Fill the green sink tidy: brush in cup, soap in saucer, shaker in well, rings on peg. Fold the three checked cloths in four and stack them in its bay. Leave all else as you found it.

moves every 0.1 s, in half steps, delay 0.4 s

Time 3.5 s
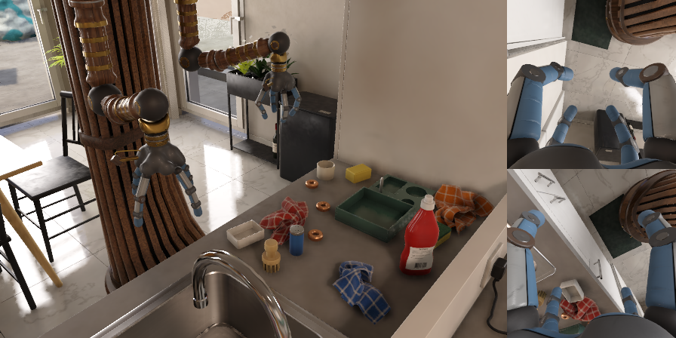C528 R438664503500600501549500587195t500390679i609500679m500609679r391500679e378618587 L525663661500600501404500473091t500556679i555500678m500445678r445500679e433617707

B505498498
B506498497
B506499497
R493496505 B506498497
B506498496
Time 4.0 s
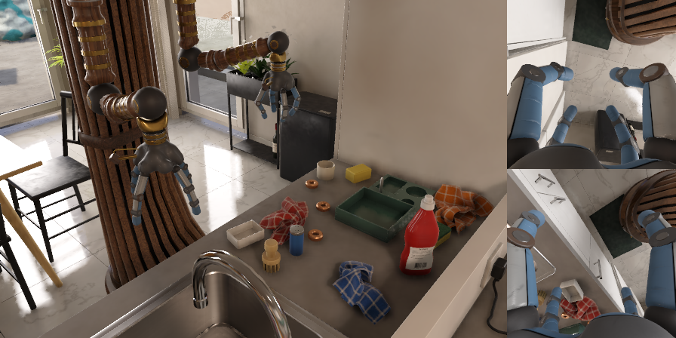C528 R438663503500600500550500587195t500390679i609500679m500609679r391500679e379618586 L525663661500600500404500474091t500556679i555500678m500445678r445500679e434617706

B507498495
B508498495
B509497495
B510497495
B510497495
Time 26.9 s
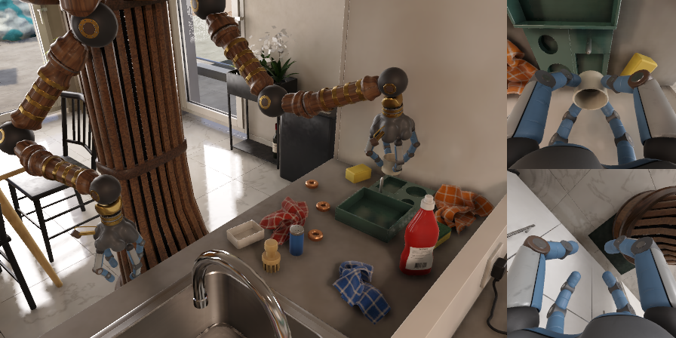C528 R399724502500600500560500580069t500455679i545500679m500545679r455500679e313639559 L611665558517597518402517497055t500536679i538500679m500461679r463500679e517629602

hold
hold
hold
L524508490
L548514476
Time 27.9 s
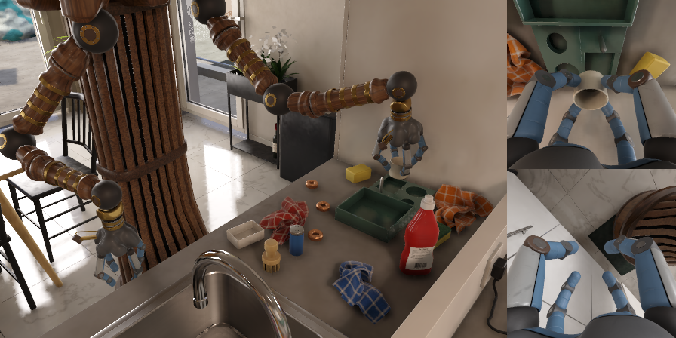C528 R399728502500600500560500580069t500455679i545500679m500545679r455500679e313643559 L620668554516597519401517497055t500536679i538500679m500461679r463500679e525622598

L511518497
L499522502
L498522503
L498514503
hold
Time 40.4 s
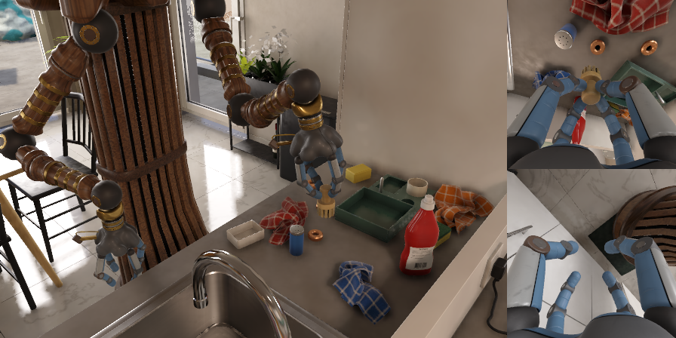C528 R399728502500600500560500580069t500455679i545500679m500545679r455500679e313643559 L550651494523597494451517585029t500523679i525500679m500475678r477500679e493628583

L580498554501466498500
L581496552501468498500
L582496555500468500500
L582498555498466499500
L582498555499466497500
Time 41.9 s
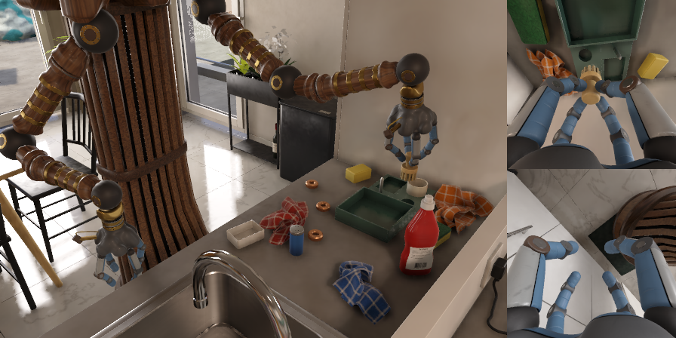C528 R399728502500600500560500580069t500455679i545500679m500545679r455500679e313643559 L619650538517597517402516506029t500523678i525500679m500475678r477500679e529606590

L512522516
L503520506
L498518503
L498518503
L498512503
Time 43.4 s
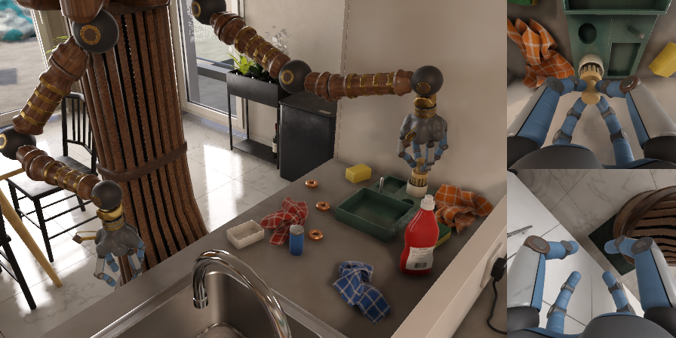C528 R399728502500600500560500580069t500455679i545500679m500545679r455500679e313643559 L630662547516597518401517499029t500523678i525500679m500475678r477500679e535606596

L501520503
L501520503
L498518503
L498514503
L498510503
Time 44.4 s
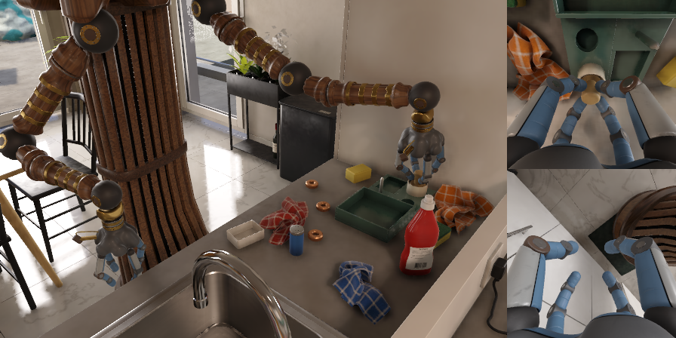C528 R399728502500600500560500580069t500455679i545500679m500545679r455500679e313643559 L630672547516597518401517498029t500523678i525500679m500475678r477500679e535607597

Lt500493497i487500494m500511495r512500495
Lt500498499i495500498m500504498r504500498
Lt500501500i501500500m500499500r499500500
Lt500501500i501500500r499500500
Lt500502500i502500500m500499500r499500500
Lt500503500i503500500m500498500r499500500
Lt500506500i506500500m500495500r494500499
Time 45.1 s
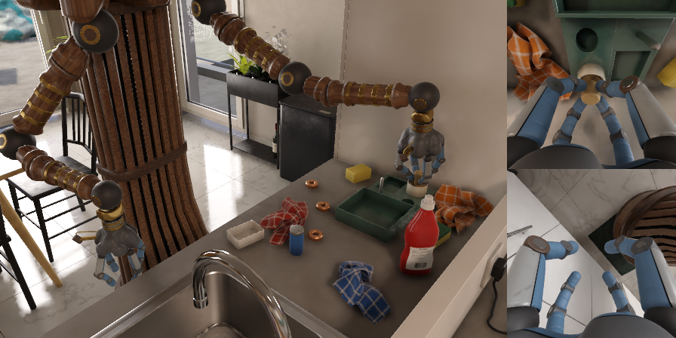C528 R399728502500600500560500580069t500455679i545500679m500545679r455500679e313643559 L630672547516597518401517498031t500523678i525499679m499473679r475499680e535608597

Lt500508500i507500500m501492500r490500499
Lm500494500r493500499
Lm500498500
hold
hold
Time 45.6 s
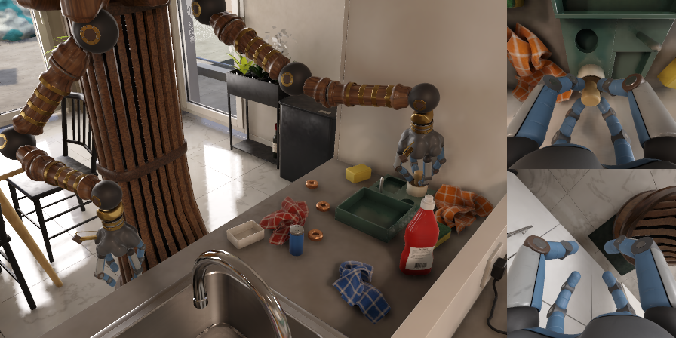C528 R399728502500600500560500580069t500455679i545500679m500545679r455500679e313643559 L630673547516597518401517499039t500528678i530499679m500469679r472499679e535608597

L500478504
L500456504
L498446503
L493450501t500503500i503501499m500497500r497501500
L472468493t500509500i508501499m500492500r492501500e479508484
L446486486499502502500t500514500i514500499m500487500r487500500
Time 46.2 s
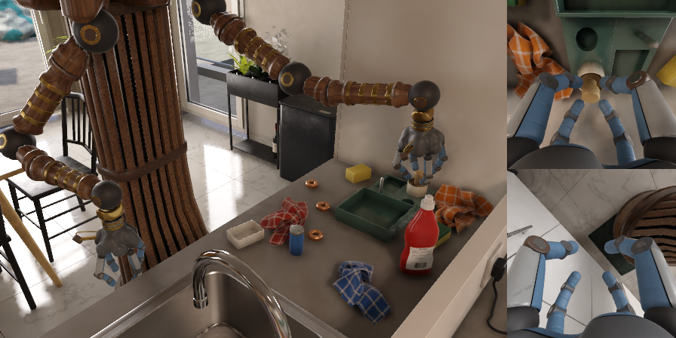C528 R399728502500600500560500580069t500455679i545500679m500545679r455500679e313643559 L630670547516597518401517498048t500533678i534499679m500466679r466499679e535608597

L433494481t500517500i517500500m500483500r483500500
L433492481499502502500t500517500i519500500m500482500r482500500
L435494482498502503500t500517500i518500500m500482500r482500500
L433496481498502503500i512500500
L423498478498504503500
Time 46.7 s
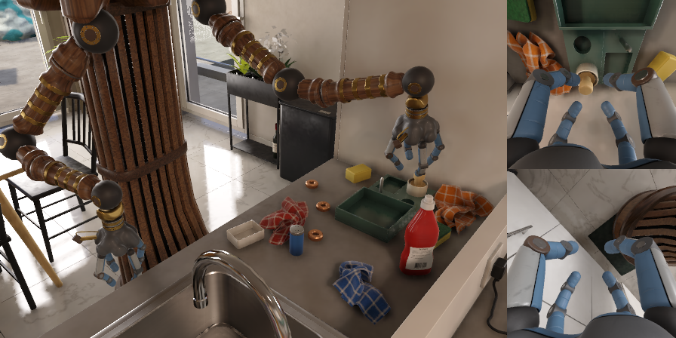C528 R399728502500600500560500580069t500455679i545500679m500545679r455500679e313643559 L622661544516597516401517499068t500544679i543500678m500457679r457500679e530612594

L412502474498506503500
L408504472497504505500
L409504470499504506500
L411504471500506504500e432514474
L411502471498504503500e412506460
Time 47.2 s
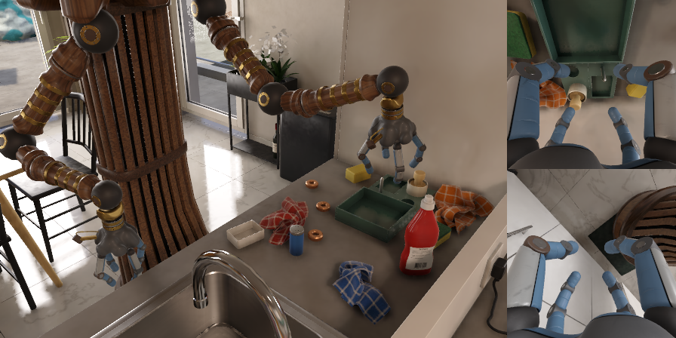C528 R399728502500600500560500580069t500455679i545500679m500545679r455500679e313643559 L599660537515598513401515503108t500564679i563500678m500437679r437500679e514625592

L406502471497504505500e410502461
L408504472500506504500e416500467
L410504473500506504500e420498471
L411502471498504503500e423498478
L409502470498504503500e427496482
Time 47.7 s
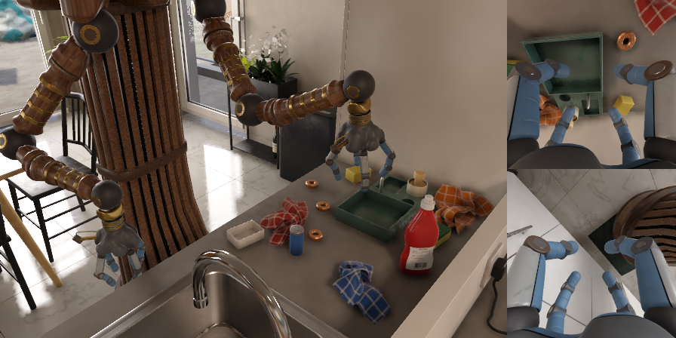C528 R399728502500600500560500580069t500455679i545500679m500545679r455500679e313643559 L577661529513599510401512506108t500564679i563500678m500436679r437500679e498630587

L408502472500504504500e431496484
L410502473500504504500e433496488
L411502471498506503500e436496492
L411502471498506503500e437494494
L410502473498504503500e426482489
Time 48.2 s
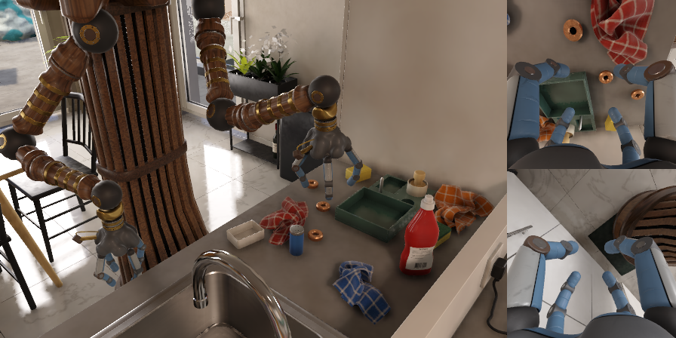C528 R399728502500600500560500580069t500455679i545500679m500545679r455500679e313643559 L551662520510599507401509511108t500564679i563500678m500436679r437500679e475631581

L411500471498504503500e414468482
L409500470498506503500e408458481
L408502472498506503500e407454482
L413504472498504503500e411450487
L424522476e424456492
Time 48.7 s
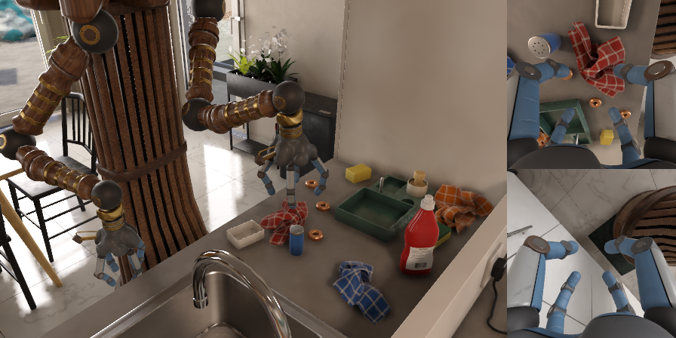C528 R399728502500600500560500580069t500455679i545500679m500545679r455500679e313643559 L526663511507600504401506516108t500564679i563500678m500436679r437500679e456630579

L434540479e445478504
L439548482e465502513
L445546483e478510515
L466528490e488506509
hold
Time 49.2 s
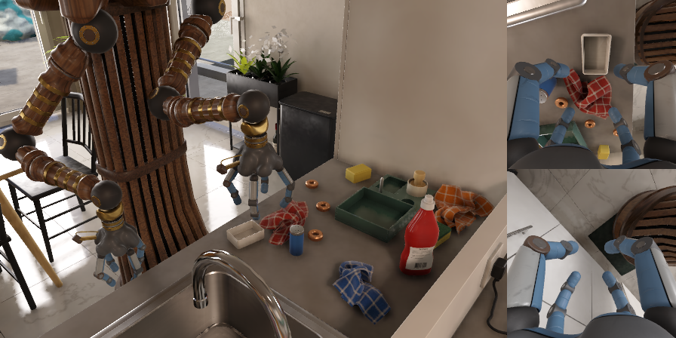C528 R399728502500600500560500580069t500455679i545500679m500545679r455500679e313643559 L502667503504600503402503519108t500564679i563500678m500436679r437500679e431618575

L498498503
hold
L501502503
L502526501
L503550499500502500500
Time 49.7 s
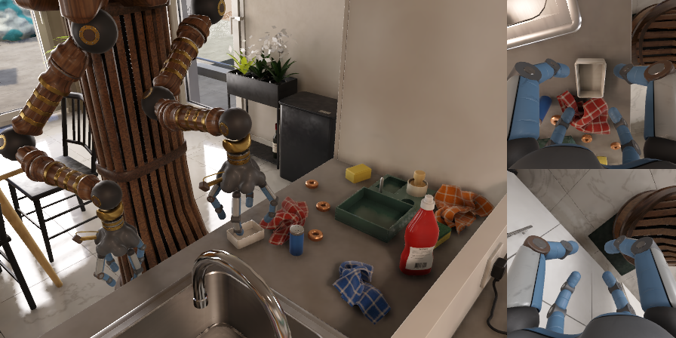C528 R399728502500600500560500580069t500455679i545500679m500545679r455500679e313643559 L493676500504600503402504519108t500564679i563500678m500436679r437500679e425619578

L500546500
L499530502
L498520503
L500518504
L501510503
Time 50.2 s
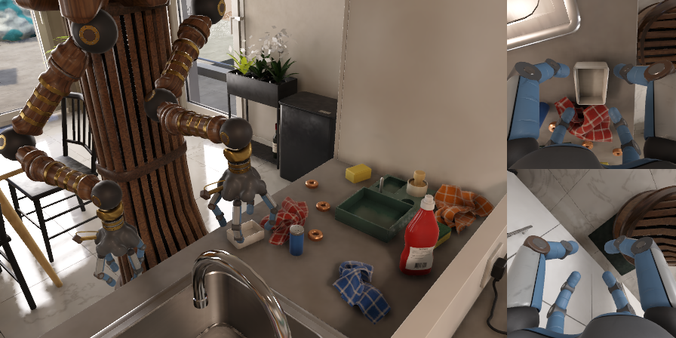C528 R399728502500600500560500580069t500455679i545500679m500545679r455500679e313643559 L493683499504600504402504520108t500564679i563500678m500436679r437500679e427621579

L501502503
hold
hold
Lt500495500i496500500m500505500r505500500
hold
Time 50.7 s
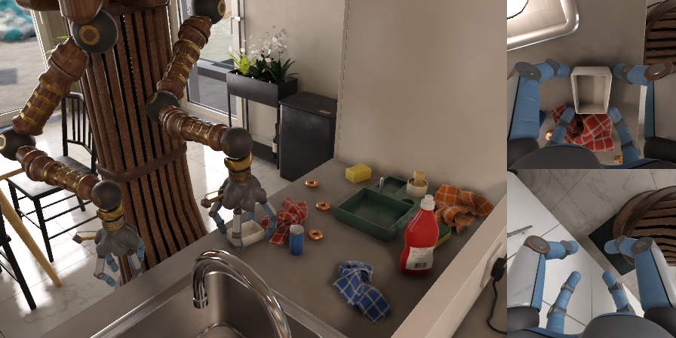C528 R399728502500600500560500580069t500455679i545500679m500545679r455500679e313643559 L493688499504600503402504520108t500564679i563500678m500436679r437500679e428624580

Li496500500m500505500r505500500
Lt500495500i496500500m500505500r505500500
Li496500500m500505500r505500500
Lt500495500i496500500m501500500r505500500
Lt500499500i498500500m500503500r503500500
Lt500495499i492500499m499509498r508500498
Lt500491498i486501497m499516497r513499497
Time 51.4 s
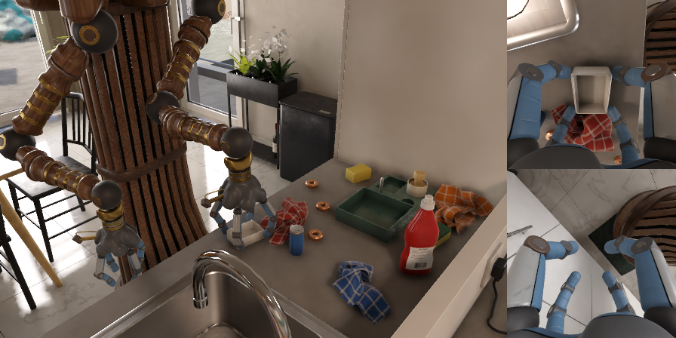C528 R399728502500600500560500580069t500455679i545500679m500545679r455500679e313643559 L493688499504600503402504520096t500558679i559500679m500442679r442500679e428624580

Lt500490497i485501496m499516496r514499496
Li487502497r513498497
Lm497511497r514497497
Li487504497m496510498r513495497
Li487505497m495510498
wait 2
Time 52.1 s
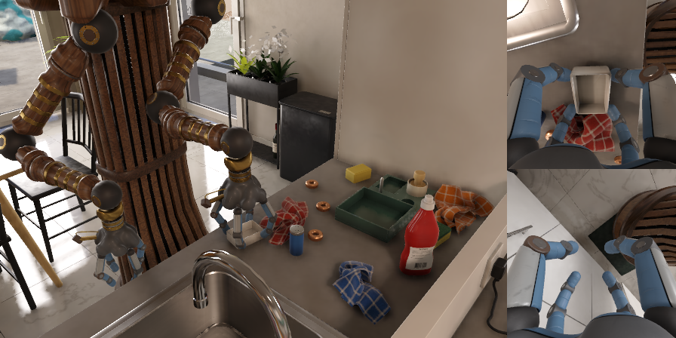C528 R399728502500600500560500580069t500455679i545500679m500545679r455500679e313643559 L493688499504600503402504520087t500554678i555498678m502448678r446503678e428624580

Li487506497m494510497r513494497
hold
L501498503i487507497
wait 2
Li487508497m492510498r513493497
L499494502
L499486502
L501476503i487509496m492511497r513492496
L501470503
L502466505e493484492
L511448518i487510497m491510497e491482491
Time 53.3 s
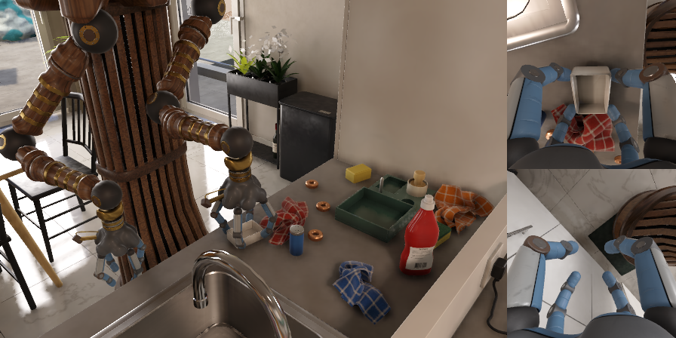C528 R399728502500600500560500580069t500455679i545500679m500545679r455500679e313643559 L493687499504600503402504520087t500554678i555498678m502447678r446502678e428624580

L523428529e496482491
L529420534e498478487
L535424536m490510497r513491496e491460479
L555452540500496500500e496450470
L575482542502494501500e514460471
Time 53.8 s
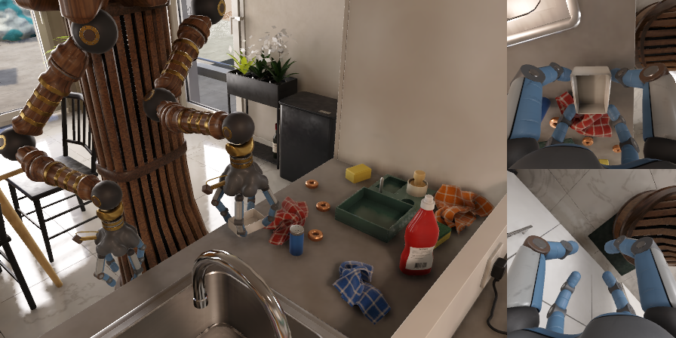C528 R399728502500600500560500580069t500455679i545500679m500545679r455500679e313643559 L495677501504600503402504520087t500554678i555499678m502447678r446502678e426621579

L586496543503494499500e538484478
L588496544501494498500e545498484
L587496546501494498500e549502486
L585496545501494498500e553502486
L584496542500494500500e555500487
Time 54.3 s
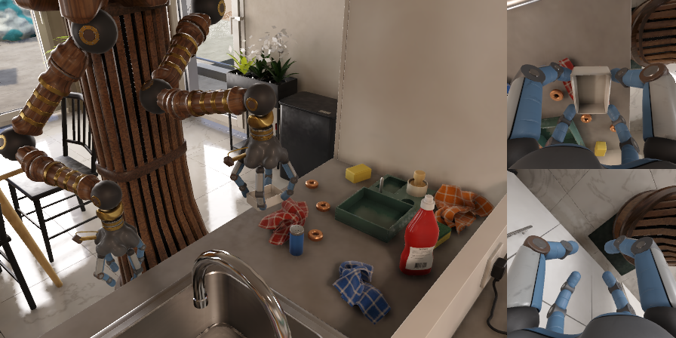C528 R399728502500600500560500580069t500455679i545500679m500545679r455500679e313643559 L511664511504600502402503517087t500554678i555499678m502447678r446502678e426612573

L584496542500494500500e557500488
L586496543e559498489
L586496543501496498500
L585496545499494497500
L585496545498494499500
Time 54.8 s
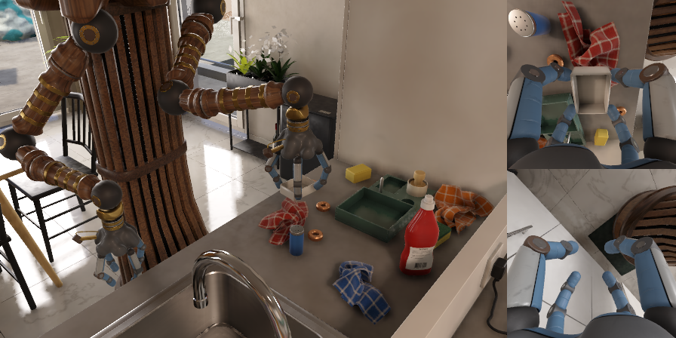C528 R399728502500600500560500580069t500455679i545500679m500545679r455500679e313643559 L537663524503600503401503511087t500554678i555499678m502447678r446502678e444612568

L583496544500494500500
L584496542500494500500e566488496
L586496543499494497500e568486497
L586496543499494497500e568488501
L585496545498494499500e573488504
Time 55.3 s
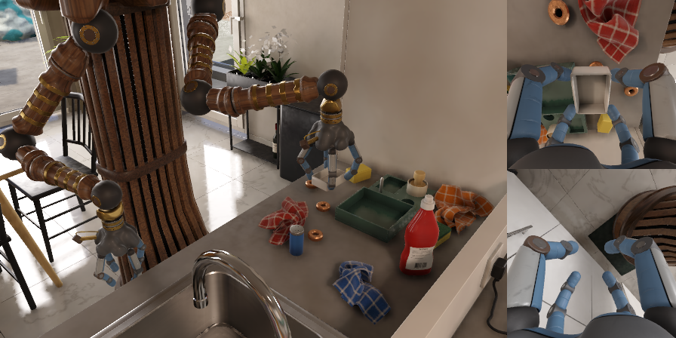C528 R399728502500600500560500580069t500455679i545500679m500545679r455500679e313643559 L561663535503600504400503506087t500554678i555499678m502447678r446502678e463611567

L583496544498494499500e574486507
L584496542499494497500e575486510
L582496541499496497500e574484511
L569498536
L557500529
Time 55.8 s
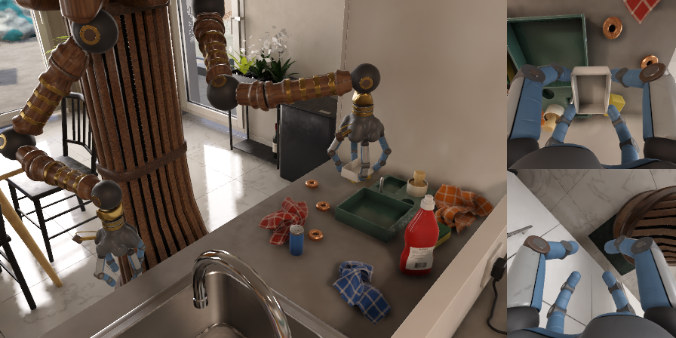C528 R399728502500600500560500580069t500455679i545500679m500545679r455500679e313643559 L583663546503600504400503501087t500554678i555499678m502447678r446502678e479608567

L550500526
L550500526500498500500
L550500526
L548504525
L528516516
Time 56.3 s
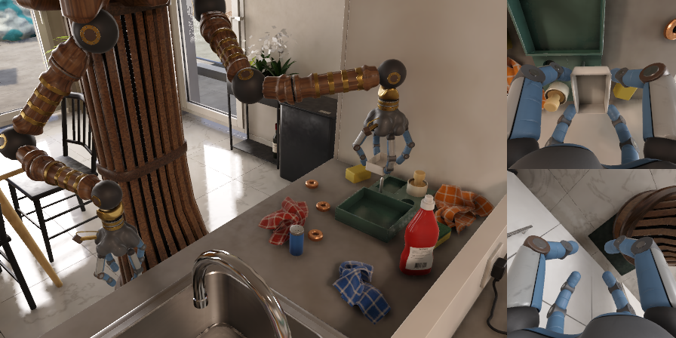C528 R399728502500600500560500580069t500455679i545500679m500545679r455500679e313643559 L603663555503600504400504499087t500554678i555499678m502447678r446502678e498604570

L508528507
L498534503
L497536501e495512504
L499536502e497510505
L501534503e500514509
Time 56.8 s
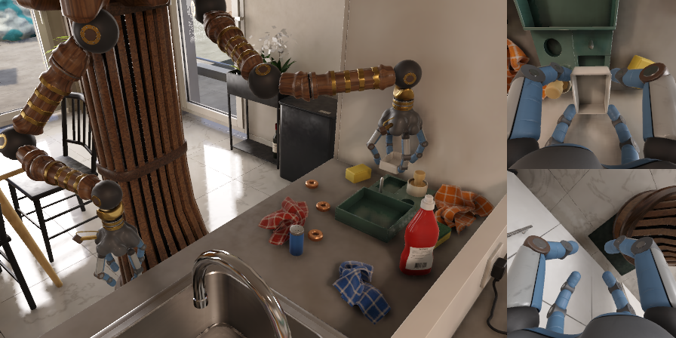C528 R399728502500600500560500580069t500455679i545500679m500545679r455500679e313643559 L614666560503600504400503498087t500554678i555499678m502447678r446502678e510602575

L500534504e500514509
L498532503e499512506
L498518503e500508504
Le499502502
L501498503
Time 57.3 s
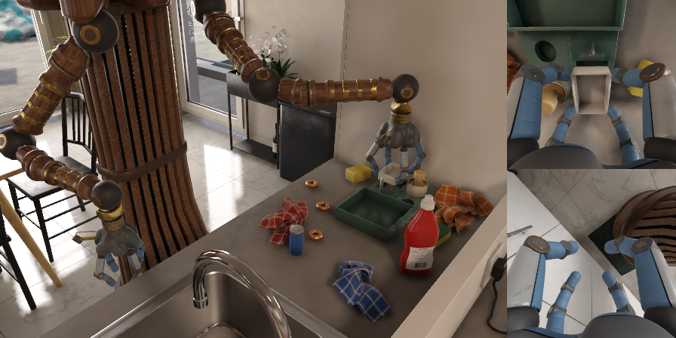C528 R399728502500600500560500580069t500455679i545500679m500545679r455500679e313643559 L614677560503600504400503498087t500554678i555499678m502447678r446502678e510607577

hold
Lt501493498r513490497
L498502503
L496506503
L498506503
L499506502
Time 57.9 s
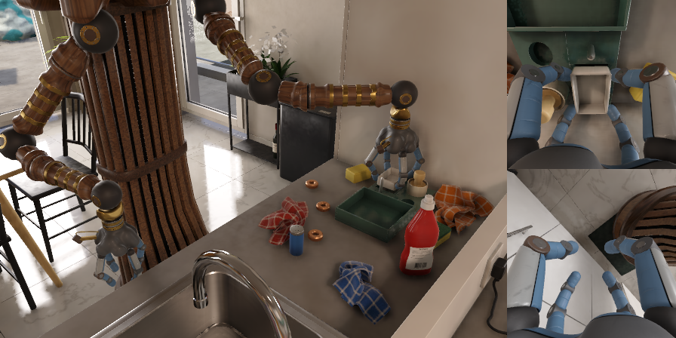C528 R399728502500600500560500580069t500455679i545500679m500545679r455500679e313643559 L614680559503600504400503498087t500554678i555499678m502447678r446502678e510608578

L501506503
L501504503
L498504503
L498506503
L499508502
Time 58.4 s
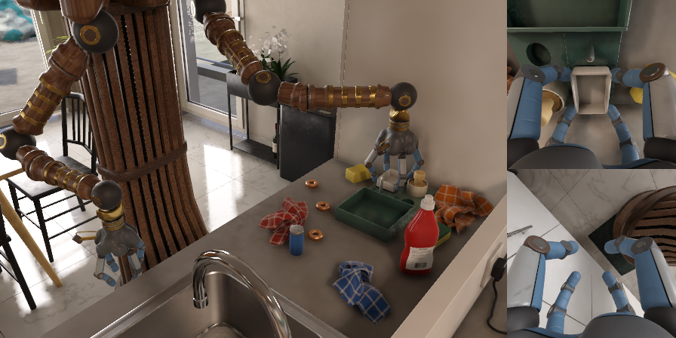C528 R399728502500600500560500580069t500455679i545500679m500545679r455500679e313643559 L614682559503600504400503498087t500554678i555499678m502447678r446501678e510609578

L499510502
L498510503
hold
hold
L500504504
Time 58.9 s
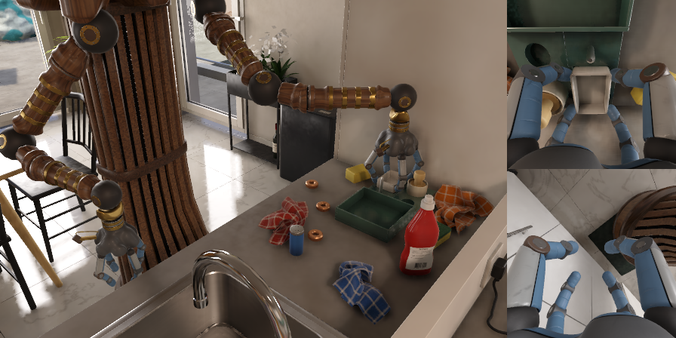C528 R399728502500600500560500580069t500455679i545500679m500545679r455500679e313643559 L614683559503600503400503498087t500554677i555499678m502447678r446501678e510609578

L500498504
L500500504
L500504504
L500506504501500498500
hold
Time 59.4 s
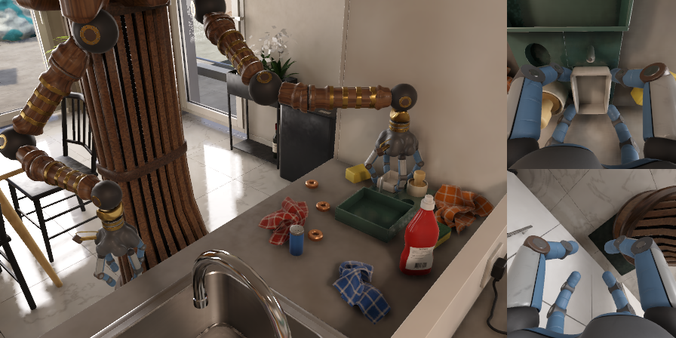C528 R399728502500600500560500580069t500455679i545500679m500545679r455500679e313643559 L614682560503600503400503498087t500554678i555499678m502447678r446501678e510609578

hold
L500498504
L500492504
L498492503
hold
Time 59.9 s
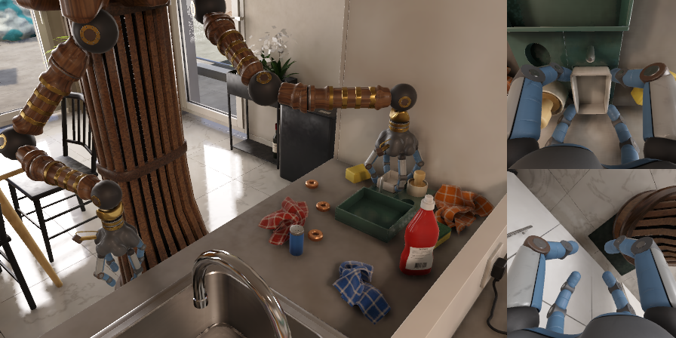C528 R399728502500600500560500580069t500455679i545500679m500545679r455500679e313643559 L614683560503600503400503498087t500554677i555499678m502447678r446501678e510609579

hold
hold
hold
L500500504
L500502504
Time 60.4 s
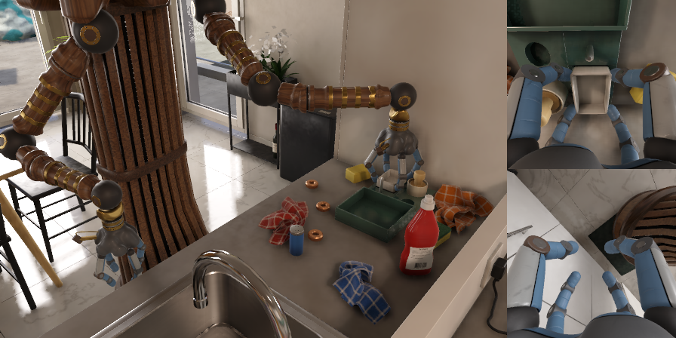C528 R399728502500600500560500580069t500455679i545500679m500545679r455500679e313643559 L614682560504600504400504498087t500554678i555499678m502447678r446501678e509609578

L501502503
L499502502
L499504502
hold
L501502503
L500502504
hold
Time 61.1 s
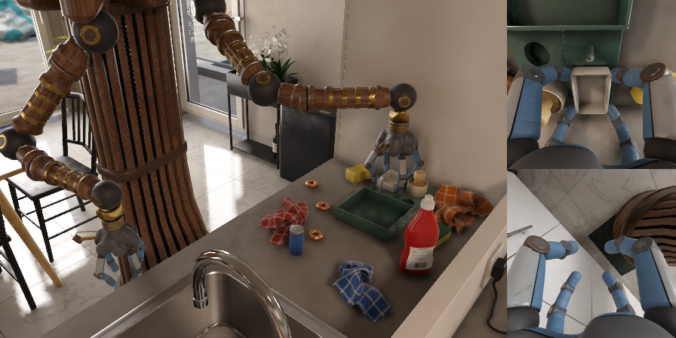C528 R399728502500600500560500580069t500455679i545500679m500545679r455500679e313643559 L614683560504600504400504498087t500554678i555499678m502447678r446501678e510610579

hold
L499498502
hold
hold
L501502503
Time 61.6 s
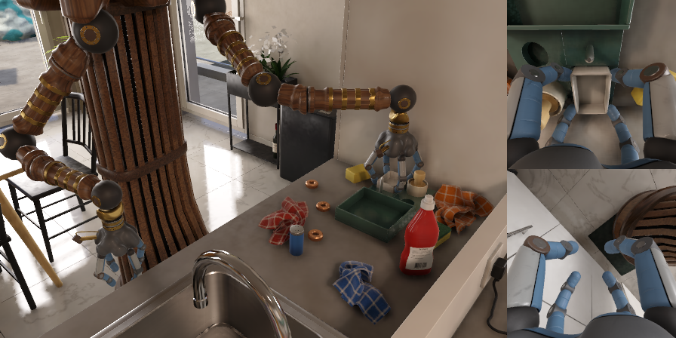C528 R399728502500600500560500580069t500455679i545500679m500545679r455500679e313643559 L614684560504600504400504498087t500554678i555499678m502447678r446501678e510610579

L499504502
L498502503
hold
hold
hold
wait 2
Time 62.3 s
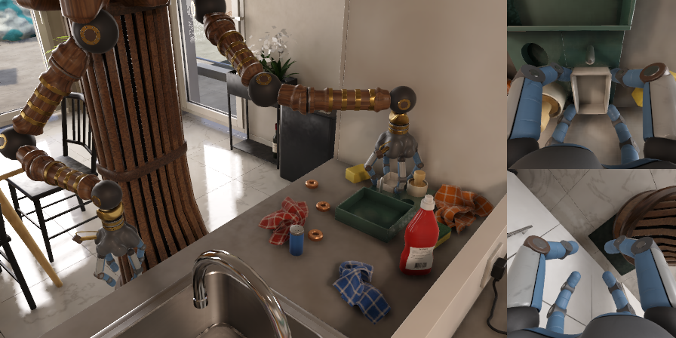C528 R399728502500600500560500580069t500455679i545500679m500545679r455500679e313643559 L614684560504600504400504498087t500554678i555499678m502447678r446501678e510610579

L500500504
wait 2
L499502502t500497500i493504499m496505499r507496499
Lt500501500i499500500m500501500r501500500
Li501500500m500499500r499500500
Lt500501500i502500500m500498500r498499500
Lt500502500i503501500m499497500r498498500
Lt500503500i504501501m499497500r497498500
Lt500503500i504501501m499497500r497499500
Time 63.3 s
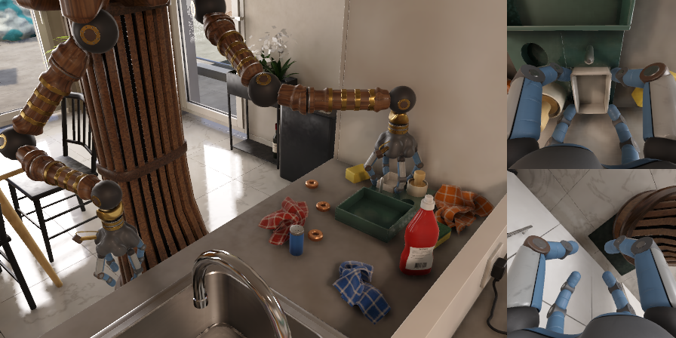C528 R399728502500600500560500580069t500455679i545500679m500545679r455500679e313643559 L614684560504600503400504498089t500555678i555498678m503447678r445503679e510610579

Lt500503500i504501501
Li505501501r499500500
Lt500499500i505501501
Li506501501
hold
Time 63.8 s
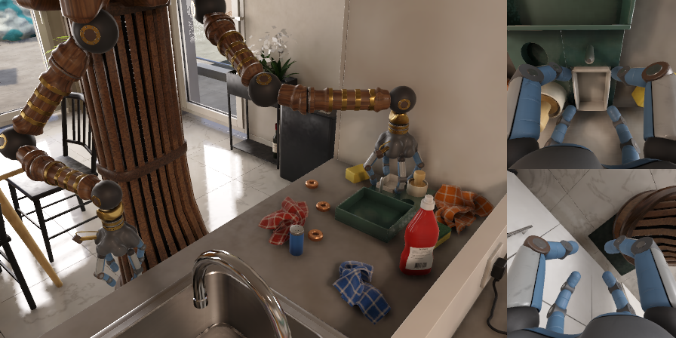C528 R399728502500600500560500580069t500455679i545500679m500545679r455500679e313643559 L614684560504600503400504498096t500559678i557498678m502443678r441501679e510610579

hold
L499492502i505501501
L497482501
L497476501i500501500
L497472501t500501500i497500500m499498500r499500500e499482490
L496456500r499499500
L490444501500502500500t500499501i498500500m498502500r503499500
L466464529505512496500t500497501i495500500m499504500r505499500
